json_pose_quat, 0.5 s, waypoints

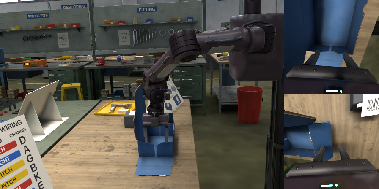R 470 -200 106, 0 24 -97, 1 -97 -24, 46. L 471 137 87, 0 0 -100, -100 0 0, 79. Base. Camera 349 1326 575, 14 -96 -23, -99 -14 -5
{"right": {"position": [0.470, -0.200, 0.106], "rotation": [0.123, -0.992, -0.003, -0.001], "gripper": 0.046}, "left": {"position": [0.471, 0.137, 0.087], "rotation": [0.002, -0.709, 0.706, 0.000], "gripper": 0.079}, "base": [0.000, 0.000, 0.000]}

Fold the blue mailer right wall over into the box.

{"right": {"position": [0.471, -0.132, 0.109], "rotation": [0.000, -1.000, -0.007, -0.005], "gripper": 0.064}, "left": {"position": [0.469, 0.138, 0.076], "rotation": [0.000, -0.709, 0.705, 0.001], "gripper": 0.080}}
